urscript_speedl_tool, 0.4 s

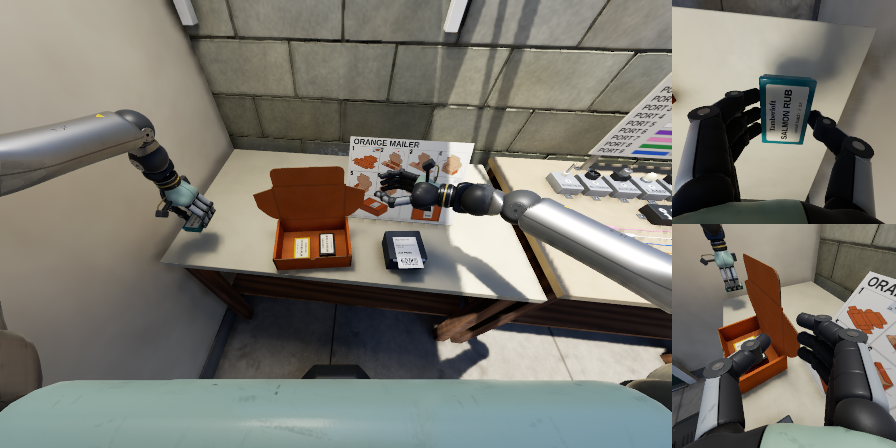R 135 437 471, -87 25 43, 44 -2 90, 30, tips 0 -25 145, 23 23 147, 0 23 147, -23 23 147. L -455 563 469, 1 100 0, -99 1 10, 51, tips 0 36 145, 23 -33 147, 0 -33 147, -23 -33 147. Base. Head 0 52. Camera 1493, 0 79 62, 100 0 0

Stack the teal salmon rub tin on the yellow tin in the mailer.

speedl(in_tool([-0.001, 0.001, 0.000, 0.00, 0.00, 0.00]), a=5) # right
rq_move(193) # right
set_thumb([0.000, 0.000, 0.000]) # right
set_index([0.000, 0.000, 0.000]) # right
set_middle([0.000, 0.000, 0.000]) # right
set_ring([0.000, 0.000, 0.000]) # right
speedl(in_tool([0.035, -0.260, 0.002, -0.01, 0.01, -0.14]), a=5) # left
rq_move(183) # left
set_thumb([0.000, 0.000, 0.000]) # left
set_index([0.000, 0.000, 0.000]) # left
set_middle([0.000, 0.000, 0.000]) # left
set_ring([0.000, 0.000, 0.000]) # left
set_base([0.000, 0.000, 0.000])
set_head([0.00, 0.00])
